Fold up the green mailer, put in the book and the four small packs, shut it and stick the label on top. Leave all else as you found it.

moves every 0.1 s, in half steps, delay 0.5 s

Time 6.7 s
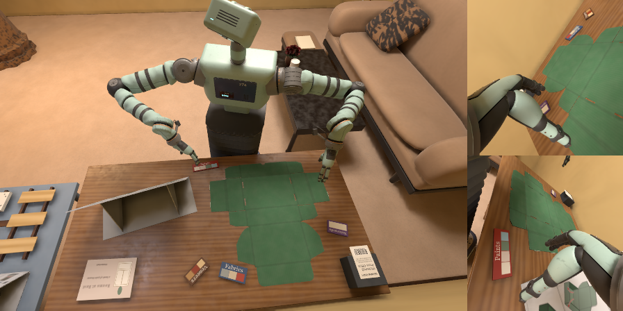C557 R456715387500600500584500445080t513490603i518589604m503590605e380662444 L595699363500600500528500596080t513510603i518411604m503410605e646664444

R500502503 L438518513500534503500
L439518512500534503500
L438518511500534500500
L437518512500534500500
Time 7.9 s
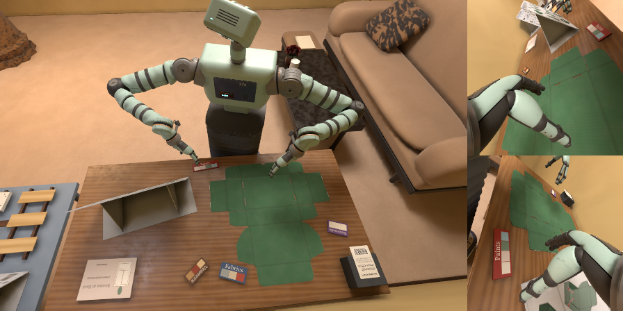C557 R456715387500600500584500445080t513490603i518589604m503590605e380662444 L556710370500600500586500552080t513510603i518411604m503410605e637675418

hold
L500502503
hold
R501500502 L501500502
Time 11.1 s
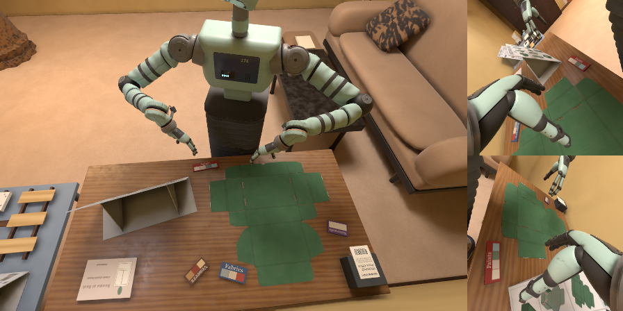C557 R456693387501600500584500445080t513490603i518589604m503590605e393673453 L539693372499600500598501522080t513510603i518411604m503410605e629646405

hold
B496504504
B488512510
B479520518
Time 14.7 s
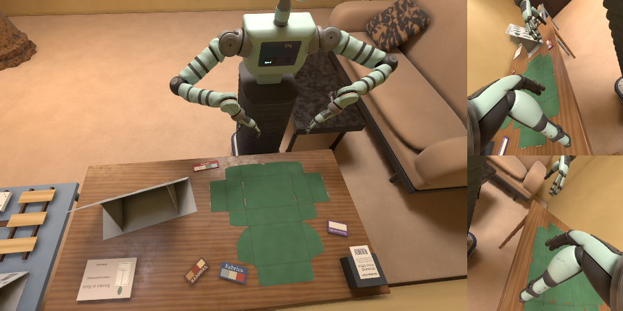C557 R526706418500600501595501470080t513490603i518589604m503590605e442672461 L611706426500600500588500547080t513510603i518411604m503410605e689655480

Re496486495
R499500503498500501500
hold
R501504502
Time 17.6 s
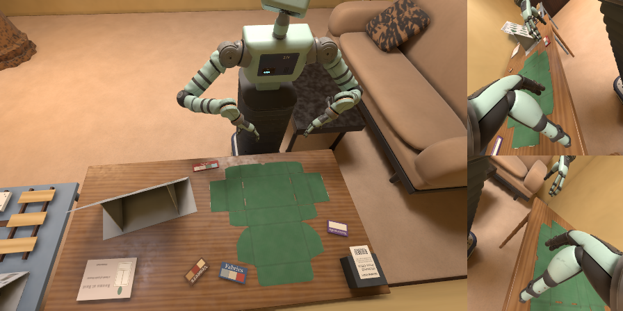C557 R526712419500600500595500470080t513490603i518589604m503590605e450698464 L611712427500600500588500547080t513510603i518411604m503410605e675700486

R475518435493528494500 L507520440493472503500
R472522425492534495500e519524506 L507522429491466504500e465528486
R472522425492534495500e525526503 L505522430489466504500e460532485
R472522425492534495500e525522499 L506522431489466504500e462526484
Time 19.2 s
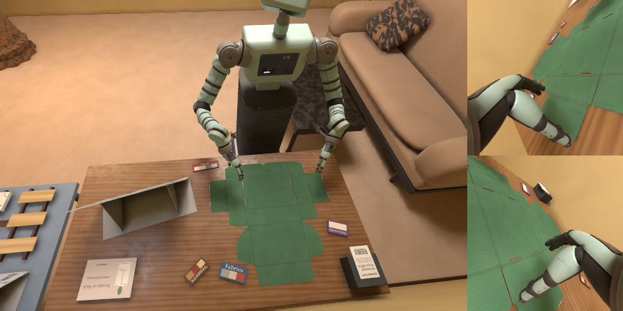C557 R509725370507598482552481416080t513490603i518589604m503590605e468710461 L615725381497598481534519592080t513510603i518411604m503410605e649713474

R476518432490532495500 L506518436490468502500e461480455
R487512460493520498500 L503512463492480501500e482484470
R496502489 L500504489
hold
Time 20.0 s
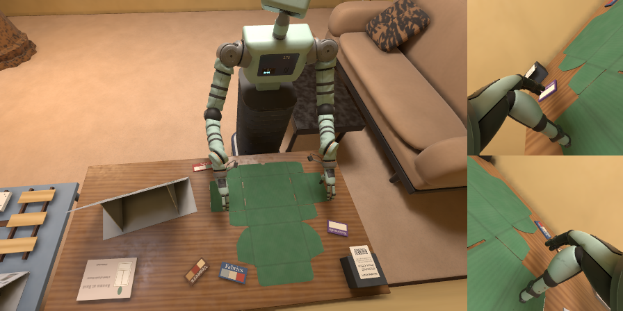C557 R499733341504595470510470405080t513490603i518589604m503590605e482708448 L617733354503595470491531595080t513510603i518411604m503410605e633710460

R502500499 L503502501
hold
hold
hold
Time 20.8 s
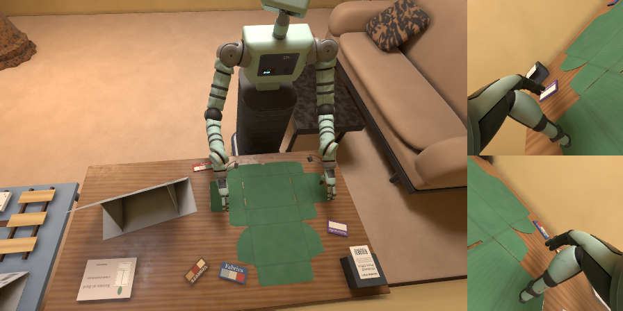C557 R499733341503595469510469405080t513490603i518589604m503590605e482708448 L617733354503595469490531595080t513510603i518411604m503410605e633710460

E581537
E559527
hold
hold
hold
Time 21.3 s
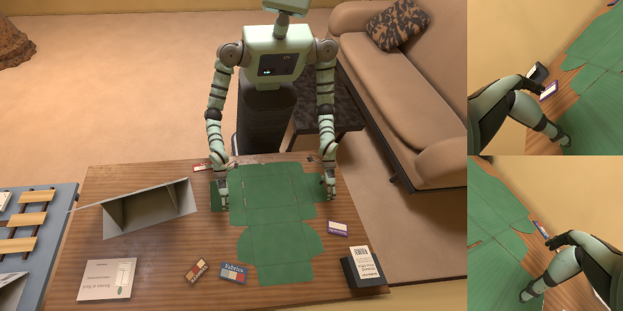C557 R499733341503595469510469405080t513490603i518589604m503590605e482708448 L617733354503595469490531595080t513510603i518411604m503410605e633710460

hold
hold
hold
Lt506499501
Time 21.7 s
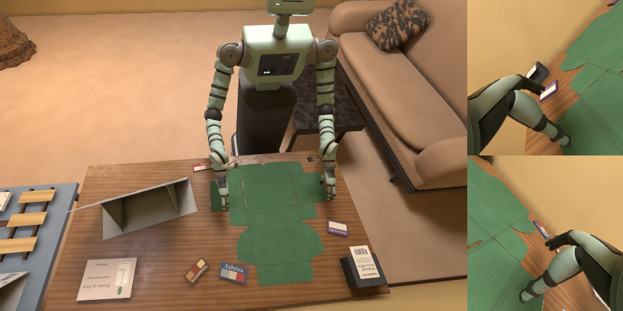C557 R499733341503595469510469405080t513490603i518589604m503590605e482708448 L617733354503595469490531595080t513510603i518411604m503410605e633710460

Lt520487500
Lt521478501
Lt517464499
Lt510461494
Lt504459486
Lt500462480
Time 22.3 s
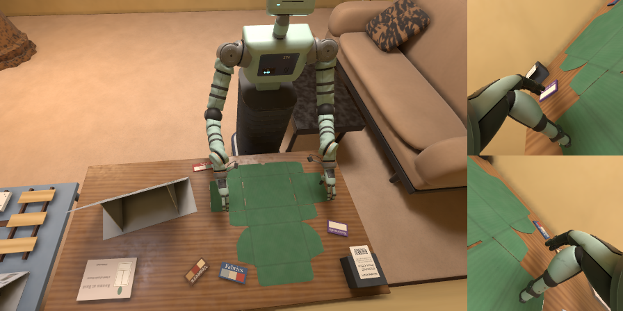C557 R499733341503595469510469405080t513490603i518589604m503590605e482708448 L617733354503595469490531595080t516510604i518411604m503410605e633710460

Lt495467474
Lt495478478
hold
Lt500495493
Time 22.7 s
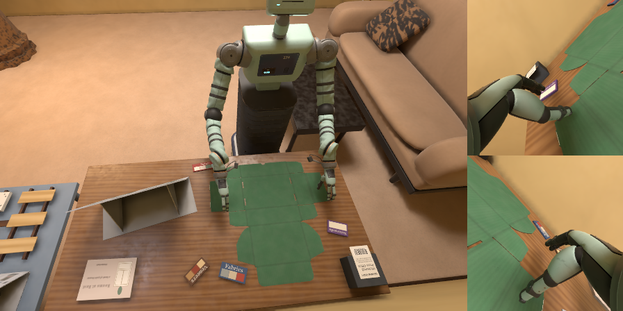C557 R499733341503595469510469405080t513490603i518589604m503590605e482708448 L617733354503595469490531595041t538464600i518411604m503410605e633710460

Lt506497493
Lt509496492
Lt508496491
L500500504t506497492
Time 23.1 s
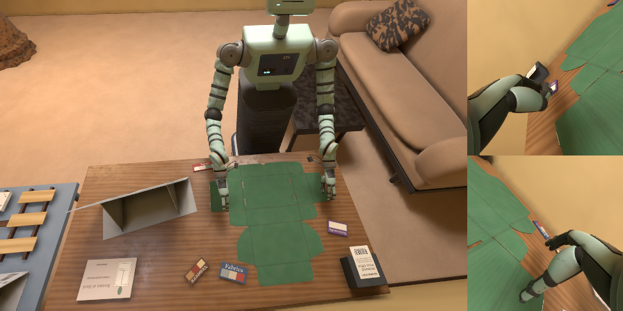C557 R499733341503595469510469405080t513490603i518589604m503590605e482708448 L617733354503595469490531595009t535432575i518411604m503410605e633710460

hold
Lt502499497
Lt501499498
hold
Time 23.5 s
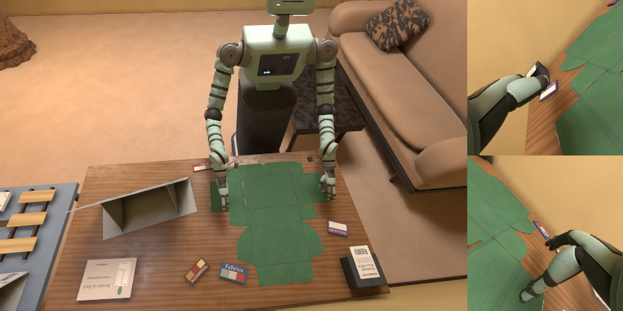C557 R499733341503595469510469405080t513490603i518589604m503590605e482708448 L617733354503595469490531595003t542427565i518411604m503410605e633710460

hold
Rt518511500
Rt521520501
Rt518532500
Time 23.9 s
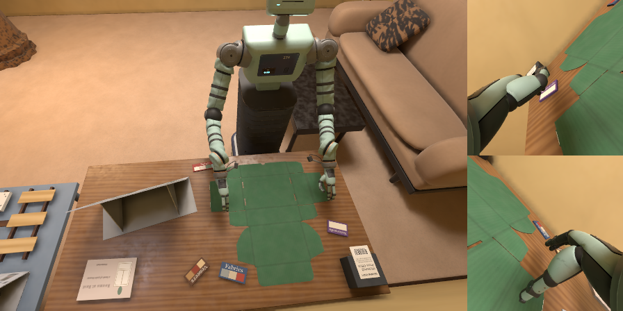C557 R499733341503595469510469405080t513490603i518589604m503590605e482708448 L617733354503595469490531595001t546425559i518411604m503410605e633710461

Rt509539495
Rt504541489
Rt500539482
Rt497534475
Rt496525477
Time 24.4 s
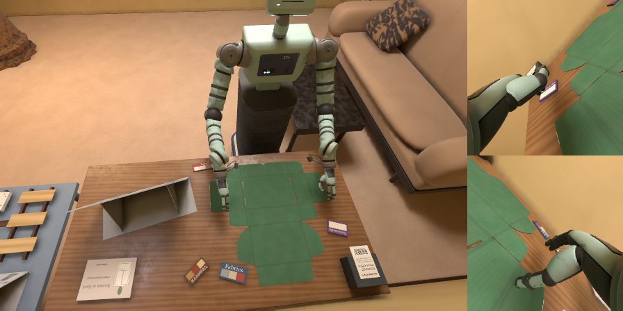C557 R499733341503595469510469405069t531507605i518589604m503590605e482708448 L617733354503595469490531595001t546425559i518411604m503410605e633710461

hold
Rt500506491
Rt506503493
Rt510503492
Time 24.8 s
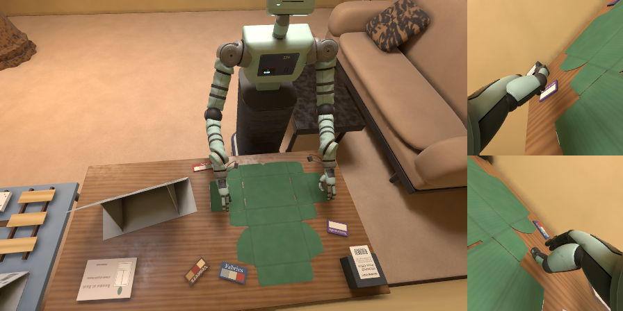C557 R499733341503595469510469405021t534555589i518589604m503590605e482708448 L617733354503595469490531595001t546425559i518411604m503410605e633710461

Rt509504491
Rt507503492 Lt500500499
Rt504503494
Rt502502496
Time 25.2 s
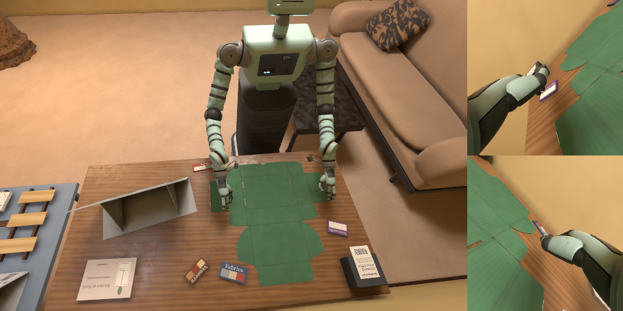C557 R499733341503595469510469405007t535570571i518589604m503590605e482708448 L617733354503595469490531595001t546425559i518411604m503410605e633710461

R502500504
Rt500501498
hold
Lt500500501
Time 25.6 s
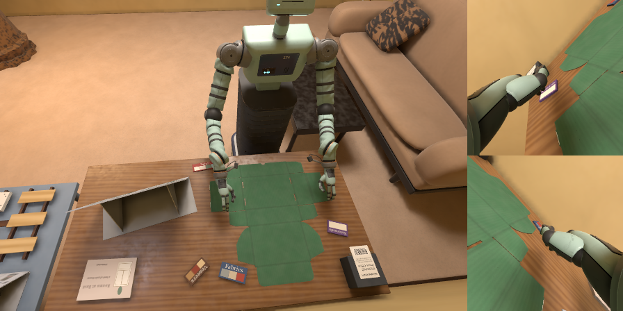C557 R499733341503595469510469405002t545575561i518589604m503590605e482708448 L617733354503595469490531595001t546424558i518411604m503410605e633710461

R498518502 L498518502
R494546502 L494546502
R492562504500502500500 L494562502
R492560504 L496562502500502500500
R496552506 L496552504e504496496
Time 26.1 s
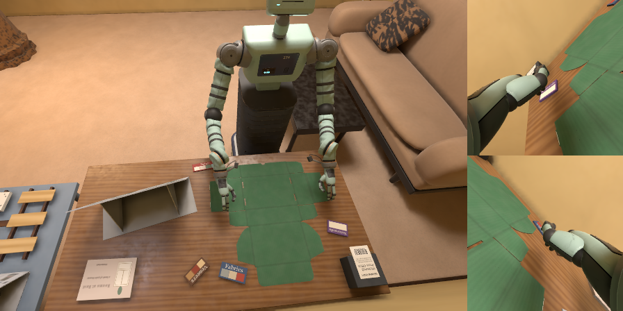C557 R499733341503595469510469405001t545576559i518589604m503590605e482708448 L617733354503595469490531595001t546424558i518411604m503410605e633710461

R500540506 L498542506e506498496
R504526508 L502528508
R507512512 L501512510
R513502521500502500500 L503502514
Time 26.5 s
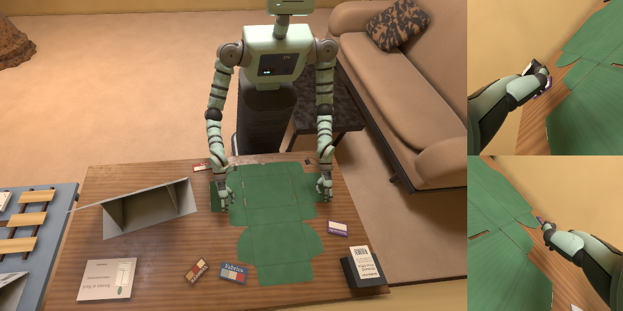C557 R498743341503595470509469405001t545576558i518589604m503590605e482709449 L616743354503595469491531595001t546424559i518411604m503410605e632711461

R516502531500504500500 L509502514500504500500
R520502537500506500500 L515502513500506500500
R522502539500506500500 L521502511500506500500
R520502541500508500500 L523502511500508500500
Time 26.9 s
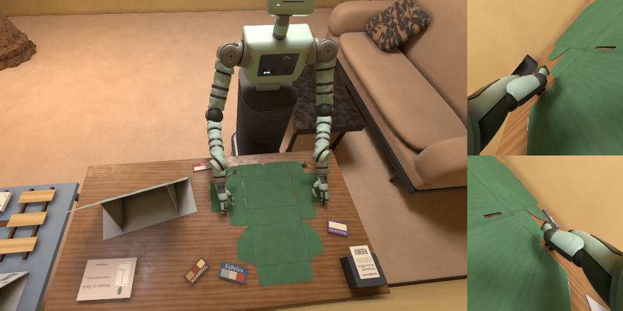C557 R498750342503595469509469405001t545576558i518589604m503590605e483710451 L615751355503595469491531595001t546424559i518411604m503410605e633712462

R522502545500508500500 L523502511500510500500
R526502547500508500500 L525502511500508500500
R526502549500508500500e518518539 L527502513500508500500t500500499
R523502551500508500500e500512538 L525502521500508500500
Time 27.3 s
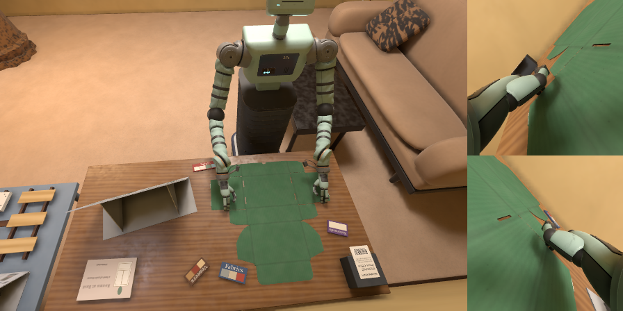C557 R501750349502595469506469405001t545576558i517590604m503590605e486716458 L618751358503595469494531595002t546424559i518411604m504410605e637713465

R521502553502506500500e484510535 L520502531
R517502555e474508535 L518502543502502502500
R513504557500500500500e478508541 L513502553
R511504557500498500500e490506544 L509502563500500500500
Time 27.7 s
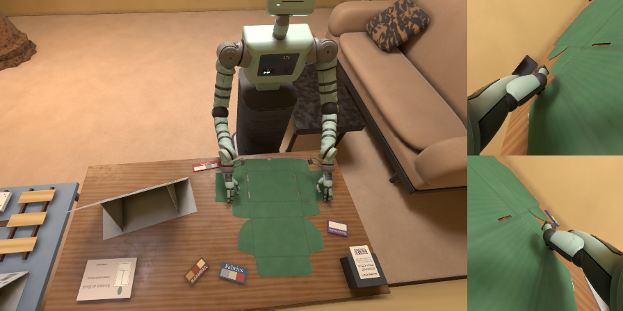C557 R507750360500595469499469405002t545576558i517590604m503590605e491721468 L624751360500595468501532595001t546424558i518410604m504409605e644712467

R507504554500496500500e492506544 L508502571500496500500
R507502550500494500500 L508502575500494500500
R512502545502492500500 L510504577500492500500
R514504537502490500500 L514504577500490500500
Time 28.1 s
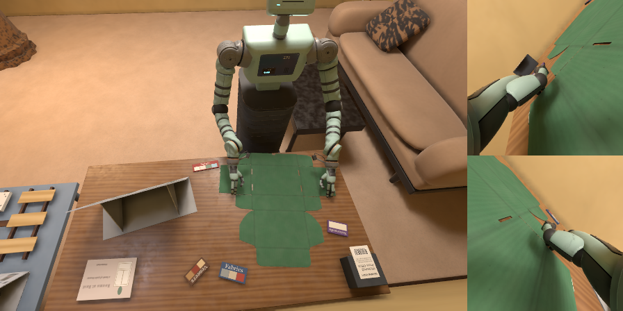C557 R511750371499595469496469405002t545576558i518590604m503591605e487723478 L628751368499595469503531595002t546424558i518410604m504409605e650714476

R514504533500490500500 L514504575500490500500
R515504529500490500500 L513502565502490500500
R513504523502492500500 L509502551502492500500
R509504516502496498500 L506504534t500500501
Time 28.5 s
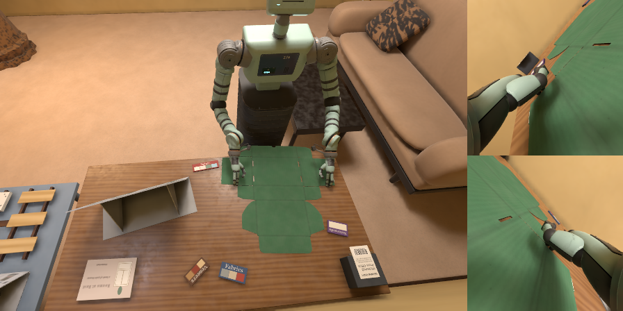C557 R513750382500595468500468405002t545576558i518590604m503591605e486725488 L630750383500595468501532595001t546424558i518410604m503410605e652718492

R505504512500496498500 L505504524500496500500
R504502508 L503504516
hold
L500502504
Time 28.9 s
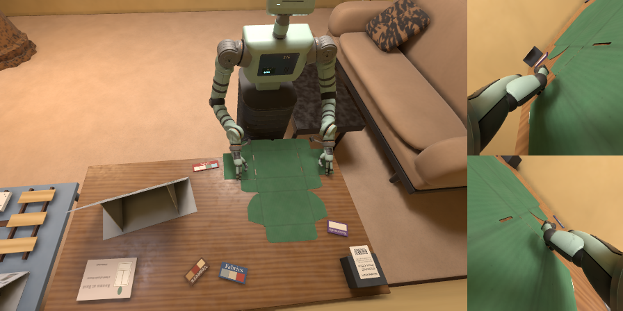C557 R516750390502595469507469405002t545576558i517590604m503591605e484725492 L633750400502595469493531595001t546424558i518410604m503410605e651720506

hold
hold
R490478494 L500476494
R479452489 L501450490t500500499
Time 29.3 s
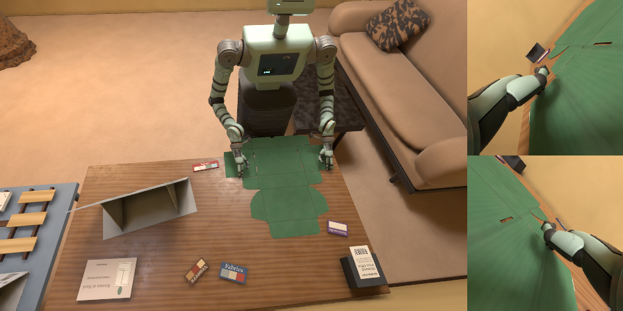C557 R517750391503595469509469405002t545576558i517590604m503591605e483724494 L634751403503595469492531595002t546424559i518410604m503409605e650720510

R476440491 L500440494e517492479
R480440497 L500442498
R490464501 L500466502
L500490502
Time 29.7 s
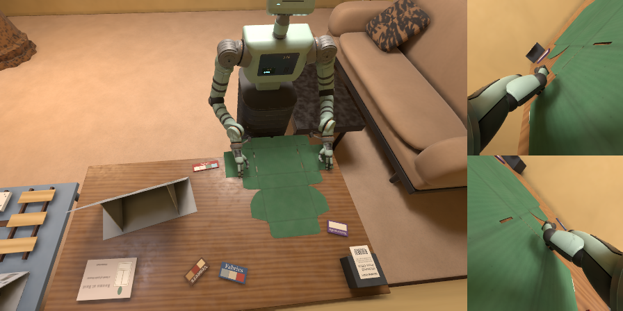C557 R516748391503595469508469405001t545576558i518590604m503590605e482724493 L634748403503595469492531595001t546424559i518410604m503410605e651720509

R500500500
Lt500500501
hold
hold
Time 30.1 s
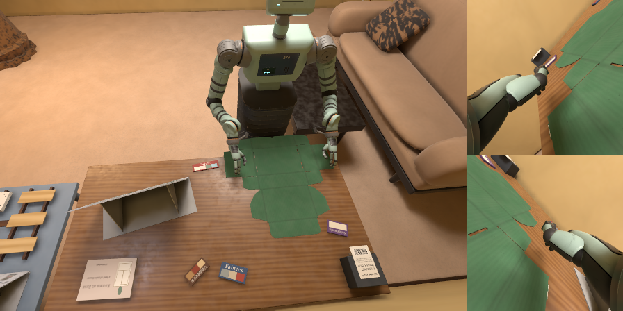C557 R513736389503595469509469405001t545576558i518589604m503590605e479723490 L634737402503595469492531595001t546424558i518411604m503410605e653719506

hold
R498504502
hold
hold
hold
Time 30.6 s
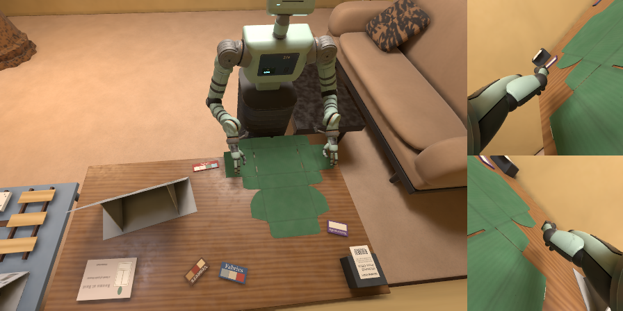C557 R513736389503595469509469405001t545576558i518589604m503590605e480723490 L634737402503595469492531595001t546424559i518411604m503410605e653719506

Lt500501500i502488494m500485496
Lt500500499i502490495m500478492
Li502491496m500479491
Li502491495m500482490
Li501492495m500487492
Li501492494m500491494
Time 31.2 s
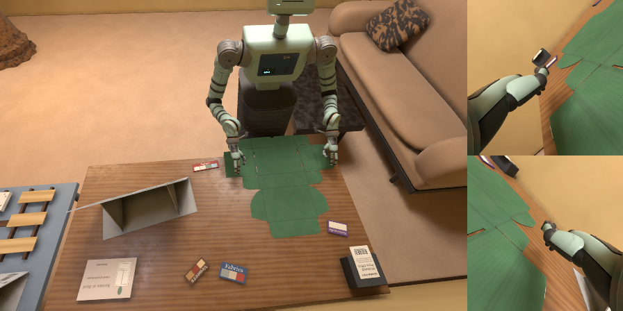C557 R512737389503595469509469405001t545576558i518589604m503590605e479723490 L634737402503595469492531595003t546424559i518409603m503407605e653719506

Lt500500501i501492494m500493495
Li501492494m500494495
Lt500500499i501492494m500495496
Li501492494m500496497
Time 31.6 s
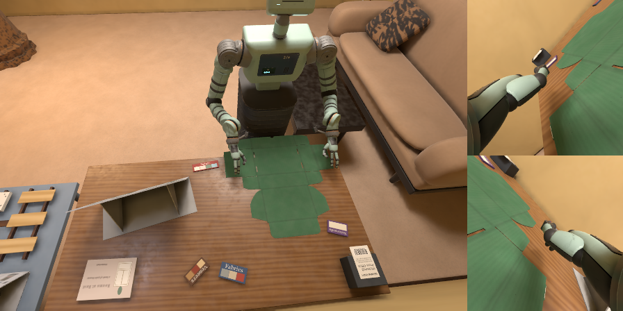C557 R512737389503595469509469405001t545576558i518589604m503590605e479723490 L634737402503595469492531595022t546424558i520398598m503381593e653719506

Li501493493
Li501493493
R502496502t507495505i500497501m500497500 L500500504500502498500i501493493
R514474505502498500500t512481518i500492501m500491500 L509500512500516498500i501493493
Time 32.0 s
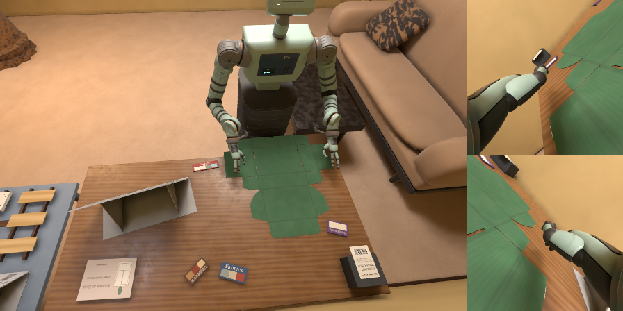C557 R512737389503595469509469405001t545576558i518589604m503590605e479723490 L634737402503595469492531595029t546424558i521392594m503373587e653719506

R530454510504494500500t505463533i500489501m500488500 L521502521502528498500i501494493
R551466515504492498500t482450538i500488500m500488500 L527502525504534500500i500497496
R567488519506490496500t457449530i500489500m500488500 L527500527504536500500
R575500522508488496500t461466515i500492500e533504484 L527500525504536498500i500498497
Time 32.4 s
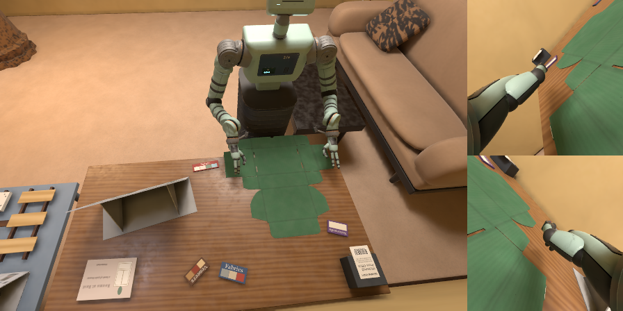C557 R512736389503595469509469405001t546575559i518589604m503589605e480723490 L634737402503595469492531595033t546424557i522385588m503371585e654719506

R579506522508486496500t477481504e517500477 L525500525504534498500
R579510522508486496500t492493500e511498473 L525500527504534500500
R577512522508486496500t497497500e508496468 L523500527504536500500
R579510524508484496500t496499499e510496466 L525500525504536500500
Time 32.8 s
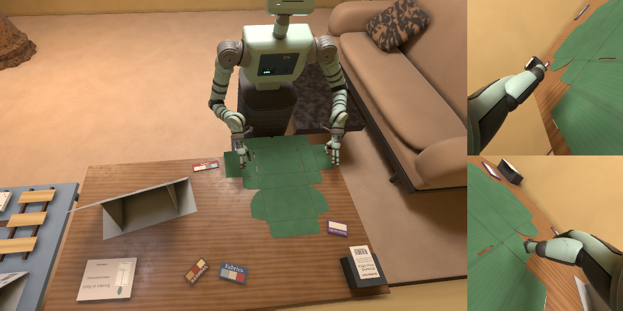C557 R523729392506596473514472405035t538527601i518574605m503575605e485724486 L639736407497596471516529594035t546424557i522381584m503371586e670708510

R579510524508484496500t498500499e512494463 L525500525504536500500
R579510522508486494500e516494461 L527500525504534498500
R579510522508486494500e518490459 L529500525504532498500
R579508524508486494500e518488455 L527500527504534500500
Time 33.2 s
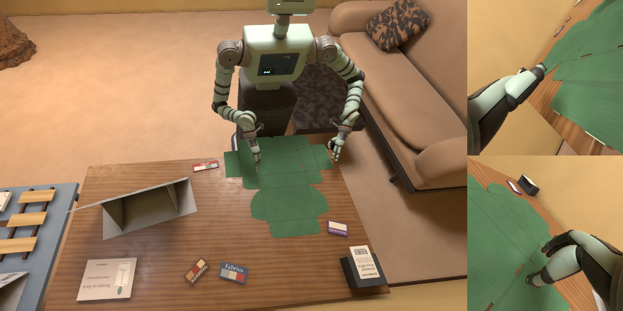C557 R541731397510597480523478405048t514509605i518570605m503570605e489724481 L644736412491596475541526587035t546424557i522381584m503371586e686689510

R577508524508486496500e517484447 L524500535504534500500
R579510524508486496500e519480443 L521508555502528498500
R579510522508486494500e525478445 L518516575502520498500
R579510522510488495500e527474441 L512522589504504500500
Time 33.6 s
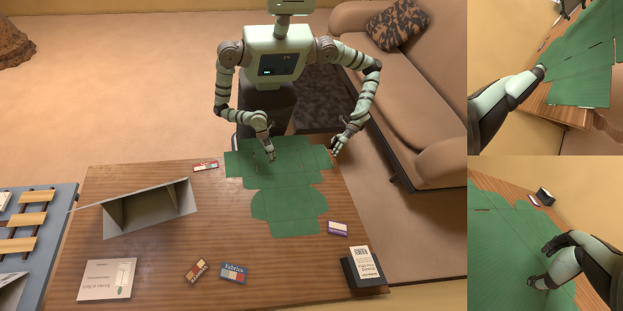C557 R560733402515598487533483407048t512509604i518570605m503570605e492723473 L650736418487597481562523575035t546424557i522381583m503371586e693673506

R579510522510490493500e529466435 L503528596502490500500e498468574
R577508518508498490500e535466442 L497532598500482500500
R575510514509506488500e550478466 L495536594502480500500
R572512510509514486500e562494497 L494552576502480500500
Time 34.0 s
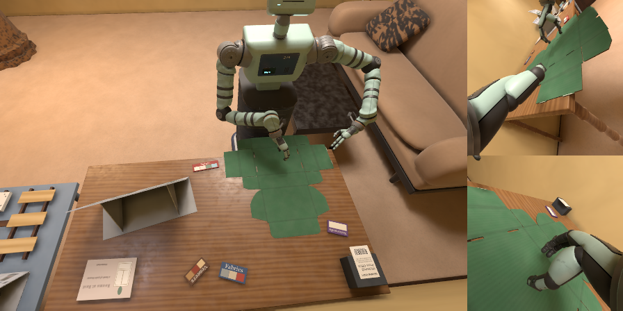C557 R578735407518598495542487410048t512509604i518570605m503570605e496719462 L655738430483598486577522560035t546424557i522381583m503371586e693673514

R568514507509520486500e567502513 L489572556500480500500
R558520505509522486500e561502517 L485586527500482500500
R548526504507520488500 L478584497500484498500
R528534501504512492500 L464556458500488498500
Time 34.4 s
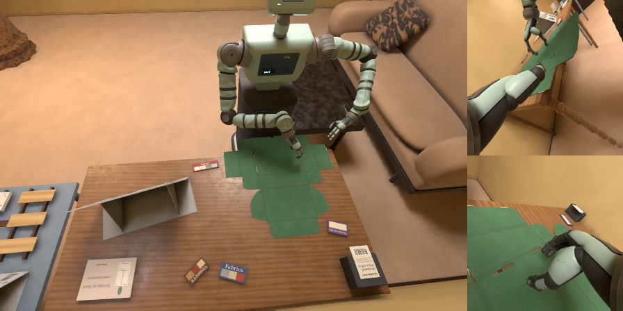C557 R596737412523597502543491410048t512509604i518570605m503570605e505713451 L655744451485598485569521569035t546424557i522381583m503371586e690668532

R510540501 L457524434502492500500t501500500
R500528500 L474504455500494500500
R498514502
Rt500500501 L498498500500500500500
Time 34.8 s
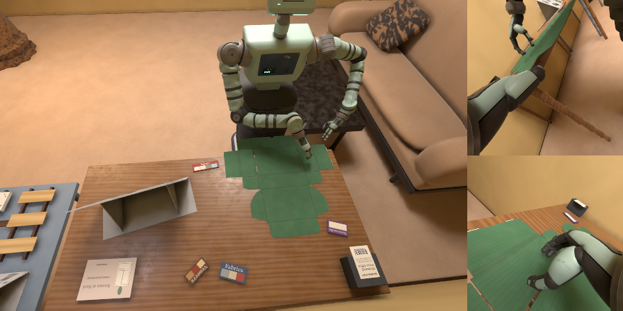C557 R611742413533594504527494404048t512509604i518570605m503570605e518713455 L651763456487598483558521579035t546424557i522381583m503371586e684680537

R500514502498502500500 Lt499500500
hold
hold
Lt501500500
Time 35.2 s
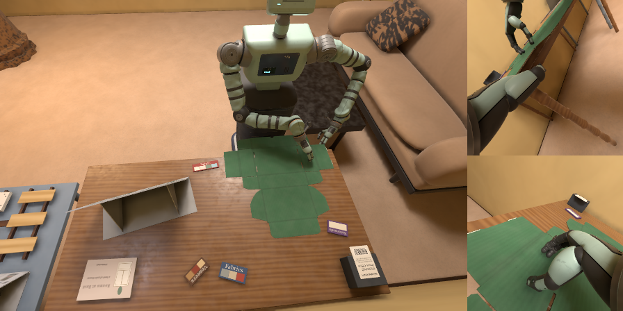C557 R611745413534594504527495404048t513509604i518570605m504570605e519714456 L647765448488598482555521581035t547424557i522380583m503371586e688680523

Lt501500500
Le497502510
Rm499499501 Le484520531
L500502500t499500500e468538548
Rt500499501 Le453550556
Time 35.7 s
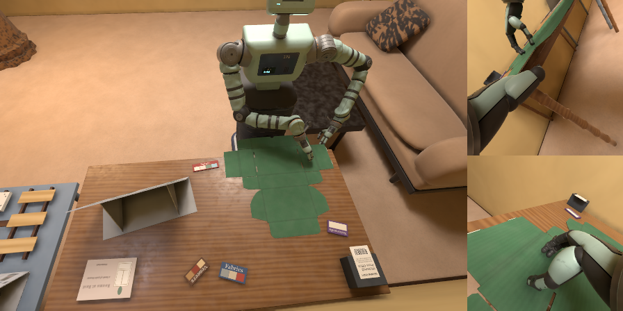C557 R611745413534594504526495404048t513509604i518570605m504570605e519714456 L647764448488598482555521581035t546424557i522380583m503371586e689680522

Le443558555
Lt501500500e433562549
Rt501498500 Lt501500500e424564540
Le416564530
